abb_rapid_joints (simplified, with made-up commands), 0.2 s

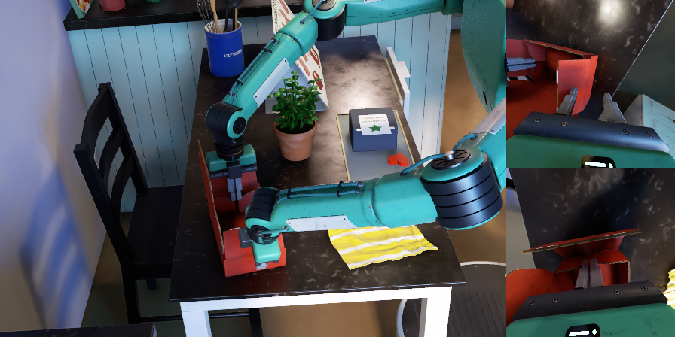R joints 87 -5 -118 48 107 -69 -53, 705 53 62, -1 -1 -100, -98 -22 1, 3. L joints 91 55 -115 88 118 -45 30, 644 305 95, 16 -48 -86, -18 85 -50, 50. Torso joints 641. Base. Camera 559 1399 1043, 6 -83 -56, -100 -2 -8
T_ROB_R: MoveAbsJ [87.5,-5.0,-118.0,47.6,107.4,-68.7,-52.9], v10, fine, tool0;
T_ROB_R: g_MoveTo 3.4;
T_ROB_L: MoveAbsJ [91.2,55.1,-115.2,88.1,118.4,-44.8,29.8], v10, fine, tool0;
T_ROB_L: g_MoveTo 50.2;
Set_torso [640.8];
Set_base [0.0,0.0,0.0];

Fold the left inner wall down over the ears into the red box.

T_ROB_R: MoveAbsJ [86.5,-5.3,-118.2,46.9,107.2,-68.3,-53.3], v30, fine, tool0;
T_ROB_R: g_MoveTo 8.5;
T_ROB_L: MoveAbsJ [90.9,52.3,-115.0,87.9,117.0,-43.7,33.0], v150, fine, tool0;
T_ROB_L: g_MoveTo 50.3;
Set_base [-0.1,0.0,0.0];
